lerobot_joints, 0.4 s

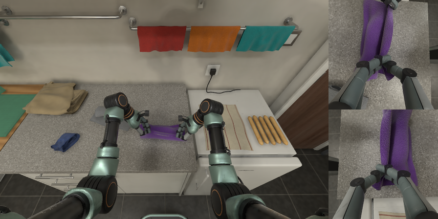R joints 17 -8 87 22 -103 8, 506 -78 210, -1 48 -88, 100 0 -1, 0, tips 0 -4 144, 12 -8 142, -12 8 146. L joints 21 -7 85 21 -105 8, 524 85 225, -1 -45 -89, -100 1 1, 0, tips 0 4 144, 12 9 141, -12 -7 147. Torso joints 871. Base. Head 0 50. Camera 130 0 868, 64 0 -77, 0 -100 0
{"right_j1.pos": 17.4, "right_j2.pos": -7.5, "right_j3.pos": 87.1, "right_j4.pos": 22.1, "right_j5.pos": -103.3, "right_j6.pos": 7.6, "right_grip.pos": 0, "right_thumb_x.pos": 0.0, "right_thumb_y.pos": -3.5, "right_thumb_z.pos": 144.4, "right_index_x.pos": 11.5, "right_index_y.pos": -7.8, "right_index_z.pos": 142.1, "right_middle_x.pos": -11.5, "right_middle_y.pos": 7.8, "right_middle_z.pos": 146.1, "left_j1.pos": 21.2, "left_j2.pos": -7.1, "left_j3.pos": 85.0, "left_j4.pos": 21.2, "left_j5.pos": -104.9, "left_j6.pos": 8.1, "left_grip.pos": 0, "left_thumb_x.pos": 0.0, "left_thumb_y.pos": 4.2, "left_thumb_z.pos": 144.4, "left_index_x.pos": 11.5, "left_index_y.pos": 8.8, "left_index_z.pos": 141.4, "left_middle_x.pos": -11.5, "left_middle_y.pos": -6.7, "left_middle_z.pos": 146.8, "t1.pos": 871.4, "forward.pos": 0.0, "left.pos": 0.0, "turn_left.pos": 0.0, "pan.pos": -0.1, "tilt.pos": 50.3}

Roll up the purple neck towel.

{"right_j1.pos": 21.6, "right_j2.pos": -7.2, "right_j3.pos": 81.2, "right_j4.pos": 22.1, "right_j5.pos": -102.8, "right_j6.pos": 8.0, "right_grip.pos": 0, "right_thumb_x.pos": 0.0, "right_thumb_y.pos": 23.2, "right_thumb_z.pos": 125.8, "right_index_x.pos": 11.5, "right_index_y.pos": -20.4, "right_index_z.pos": 133.9, "right_middle_x.pos": -11.5, "right_middle_y.pos": -16.0, "right_middle_z.pos": 133.8, "left_j1.pos": 25.8, "left_j2.pos": -6.3, "left_j3.pos": 77.7, "left_j4.pos": 22.0, "left_j5.pos": -103.4, "left_j6.pos": 8.1, "left_grip.pos": 0, "left_thumb_x.pos": 0.0, "left_thumb_y.pos": -23.2, "left_thumb_z.pos": 125.6, "left_index_x.pos": 11.5, "left_index_y.pos": 20.6, "left_index_z.pos": 133.4, "left_middle_x.pos": -11.5, "left_middle_y.pos": 19.4, "left_middle_z.pos": 133.1, "t1.pos": 871.4, "forward.pos": 0.0, "left.pos": 0.1, "turn_left.pos": 0.0, "pan.pos": -0.1, "tilt.pos": 50.2}
